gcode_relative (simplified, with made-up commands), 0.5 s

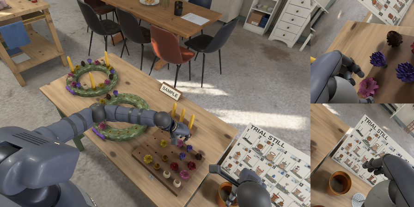R 469 -364 216, 0 0 -100, 100 0 0, 96, tips 15 -12 123, 21 106 124, 4 106 125, -13 107 122, -28 104 102. L 598 -67 33, -1 0 -100, -86 52 1, 25, tips 15 -19 124, 15 -75 125, 6 -43 74, -10 -40 66, -22 -39 59. Base. Camera 105 -287 869, 53 42 -73, 65 -76 4

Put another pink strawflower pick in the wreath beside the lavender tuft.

T2 G91 G1 X0.3 Y-0.6 Z-8.8 A0.0 B0.0 C0.0 S23.5
T2 M100 (thumb) -0.1 1.6 0.0
T2 M100 (index) 0.1 -1.5 0.3
